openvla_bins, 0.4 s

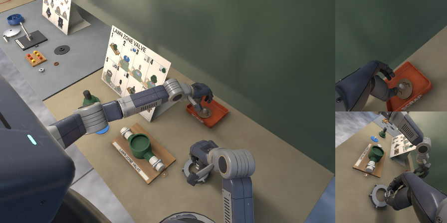R 106 181 744, 4 62 78, -46 -68 57, 14, tips 15 31 124, 21 61 126, 4 60 126, -13 54 122, -28 56 109. L 163 -38 985, 23 48 84, -77 62 -15, 28, tips 15 -24 124, 24 -68 126, 6 -66 125, -10 -41 59, -22 -40 53. Base. Camera 831, -4 -62 -78

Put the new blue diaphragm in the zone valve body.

128 128 128 128 128 128 1 128 128 128 128 128 128 128 128 128 128 128 128 128 128 128 74 146 96 124 120 126 81 128 127 128 128 128 128 128 128 128 128 129 131 128 129 132 128 128 128
